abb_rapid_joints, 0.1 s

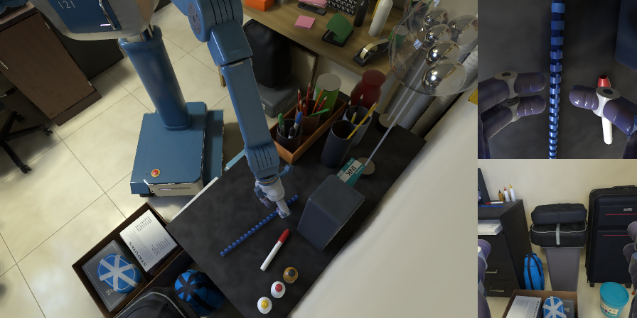R joints 85 55 41 80 -102 -46, 548 -524 178, 63 77 -6, 77 -64 -1, 126, tips 0 -75 146, 12 74 147, -12 74 147. L joints 106 30 62 -20 -27 -157, 636 510 36, 21 16 -96, 78 56 27, 20, tips 0 19 130, 12 -18 131, -12 -18 131. Torso joints 749. Camera 921 461 831, -50 -6 -87, 0 100 -7
T_ROB_R: MoveAbsJ [85.1,55.5,40.8,79.8,-102.3,-46.0], vmax, fine, tool0;
T_ROB_R: g_MoveTo 126.1;
T_ROB_R: Set_thumb [0.0,-74.9,145.6];
T_ROB_R: Set_index [11.5,73.6,146.7];
T_ROB_R: Set_middle [-11.5,73.6,146.7];
T_ROB_L: MoveAbsJ [105.7,29.9,62.0,-20.2,-26.7,-157.4], vmax, fine, tool0;
T_ROB_L: g_MoveTo 19.8;
T_ROB_L: Set_thumb [0.0,19.1,129.9];
T_ROB_L: Set_index [11.5,-17.8,130.8];
T_ROB_L: Set_middle [-11.5,-17.7,130.8];
Set_torso [749.0];

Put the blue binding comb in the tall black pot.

T_ROB_R: MoveAbsJ [85.0,55.5,40.7,79.8,-102.3,-46.0], vmax, fine, tool0;
T_ROB_L: MoveAbsJ [105.5,30.4,62.2,-18.4,-25.7,-158.9], vmax, fine, tool0;
T_ROB_L: Set_thumb [0.0,19.8,129.8];
T_ROB_L: Set_index [11.5,-17.9,130.7];
T_ROB_L: Set_middle [-11.5,-17.8,130.7];
